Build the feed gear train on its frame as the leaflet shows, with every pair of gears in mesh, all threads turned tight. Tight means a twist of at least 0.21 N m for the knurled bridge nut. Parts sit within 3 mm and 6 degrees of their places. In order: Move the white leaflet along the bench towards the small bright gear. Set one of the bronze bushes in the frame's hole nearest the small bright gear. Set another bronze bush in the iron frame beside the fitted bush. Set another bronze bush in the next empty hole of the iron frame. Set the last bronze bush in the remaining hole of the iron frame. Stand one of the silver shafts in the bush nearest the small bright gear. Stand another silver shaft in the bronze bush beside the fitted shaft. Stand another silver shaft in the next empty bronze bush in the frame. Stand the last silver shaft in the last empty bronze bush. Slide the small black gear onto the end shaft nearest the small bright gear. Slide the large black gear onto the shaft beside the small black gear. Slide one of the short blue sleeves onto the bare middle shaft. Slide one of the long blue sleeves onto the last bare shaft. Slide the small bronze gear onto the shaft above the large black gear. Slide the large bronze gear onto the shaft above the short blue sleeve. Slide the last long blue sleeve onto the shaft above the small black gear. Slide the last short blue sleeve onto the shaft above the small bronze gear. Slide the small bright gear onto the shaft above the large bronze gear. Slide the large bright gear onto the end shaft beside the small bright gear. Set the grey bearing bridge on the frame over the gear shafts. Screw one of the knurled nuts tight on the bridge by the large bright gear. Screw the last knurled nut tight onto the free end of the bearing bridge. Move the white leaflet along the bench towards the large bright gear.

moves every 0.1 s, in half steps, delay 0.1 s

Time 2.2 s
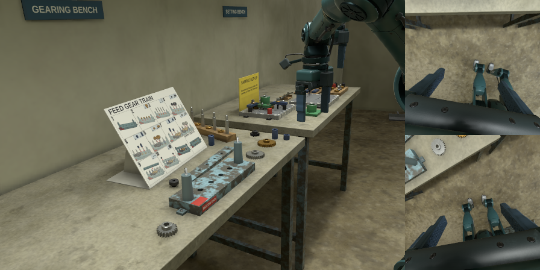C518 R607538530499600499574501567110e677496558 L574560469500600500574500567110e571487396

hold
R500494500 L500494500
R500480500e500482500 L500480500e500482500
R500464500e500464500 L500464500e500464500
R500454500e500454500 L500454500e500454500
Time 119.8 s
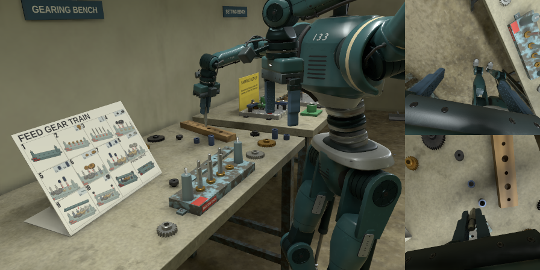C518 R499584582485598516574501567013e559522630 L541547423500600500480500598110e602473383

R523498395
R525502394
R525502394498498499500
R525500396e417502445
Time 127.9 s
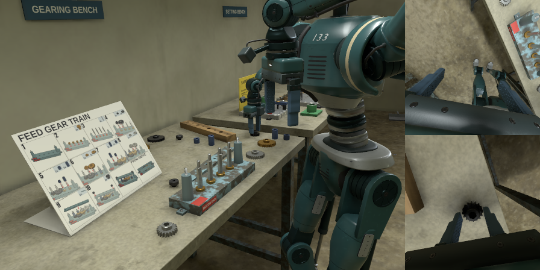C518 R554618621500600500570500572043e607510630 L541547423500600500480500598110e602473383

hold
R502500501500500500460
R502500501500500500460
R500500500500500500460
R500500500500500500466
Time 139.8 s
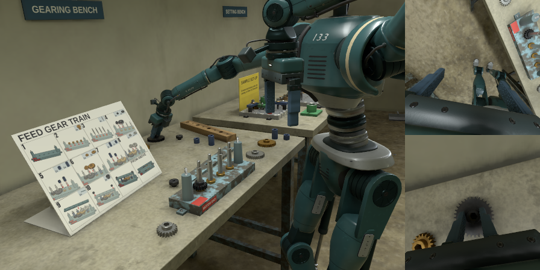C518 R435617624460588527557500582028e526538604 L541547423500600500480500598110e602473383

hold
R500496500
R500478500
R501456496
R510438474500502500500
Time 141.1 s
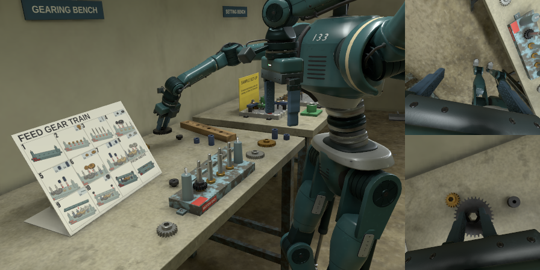C518 R452597589464588532566500575027e531525612 L541547423500600500480500598110e602473383

R545474398500510500500
R545474398500510500500
R545472398500510500500e466490462
R545472399500510500500
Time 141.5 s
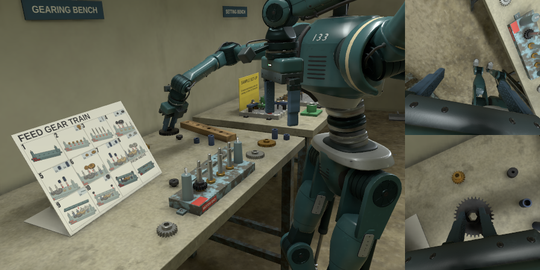C518 R460593570466588534571500570027e525524607 L541547423500600500480500598110e602473383

R545474399500510500500
R545476399499510502500
R545474399499510502500
R544474401500510500500
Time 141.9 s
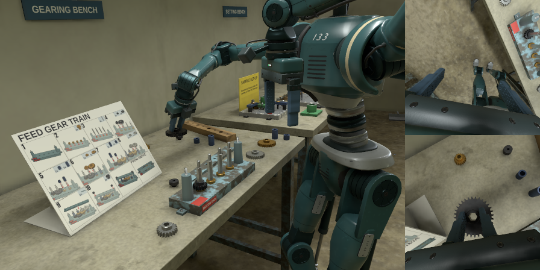C518 R470588549469588536576501565027e517524595 L541547423500600500480500598110e602473383

R544474401500510500500
R544474401500510500500e466490419
R547474400498508499500e467470411
R547474400498508499500e474446403
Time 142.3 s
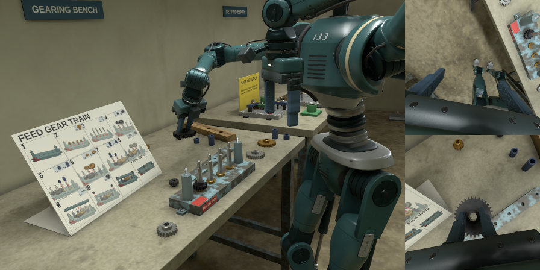C518 R480583528472588538581500559027e510521578 L541547423500600500480500598110e602472383

R546476402500510500500e482440396
R544474401500510500500e491446395
R544474401500510500500e499460396
R546476402500510500500e507466397
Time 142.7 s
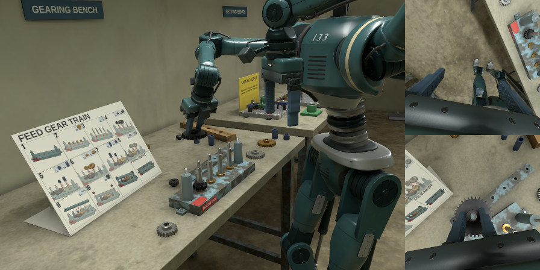C518 R490578507475588540585500553027e507510555 L541547423500600500480500598110e602473383

R544480406500510500500e513472398
R536504422499508502500e513494419
R526528441
R515538469500502500500
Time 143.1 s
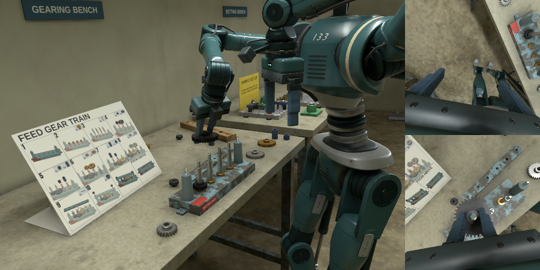C518 R500578487477588542588500547027e510509537 L541547422500600500480500598110e602473383

R504532489
R500518500
hold
hold
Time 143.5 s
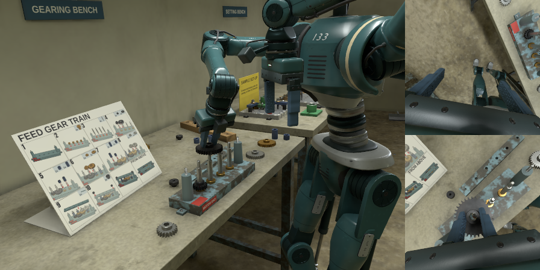C518 R500583486478588542589500546027e510512535 L541547423500600500480500598110e602473383

hold
R501504498 Le504510501
R501512498
R501522498
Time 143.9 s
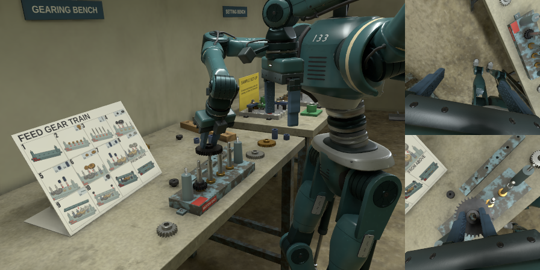C518 R500585485478588542589500546027e510514535 L541547423500600500480500598110e602474383

R501528498
R503528499
R502520501
R500514500
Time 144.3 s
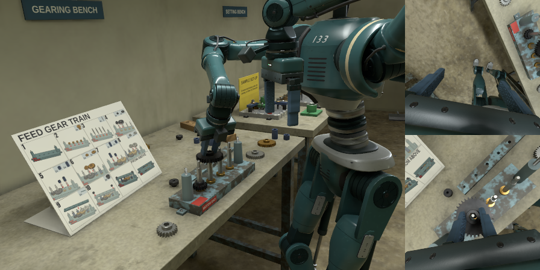C518 R500591485478588542589500547027e510517534 L541547423500600500480500598110e602474383

R500510500
hold
hold
hold
